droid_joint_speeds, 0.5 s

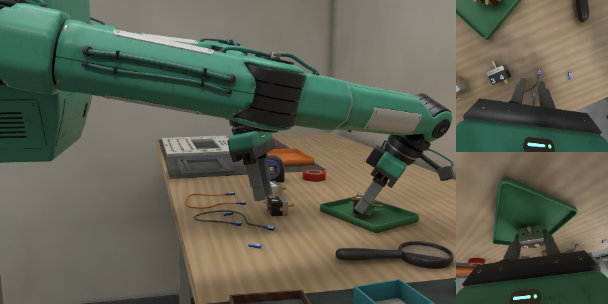R joints 78 -1 -88 28 -72 96 -122, 707 -9 851, -43 26 -87, -50 -87 -1, 45. L joints 84 19 -96 112 -111 79 -114, 493 -32 889, 20 -11 -97, -50 -87 0, 28. Torso joints 617. Camera 349 -927 1150, 8 98 -20, 100 -9 -1

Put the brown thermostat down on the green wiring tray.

[-0.02, -0.03, -0.01, -0.07, -0.01, 0.00, -0.04, 0.69, 0.08, 0.21, 0.06, 0.22, 0.08, 0.04, -0.02, 0.11, 0.000]
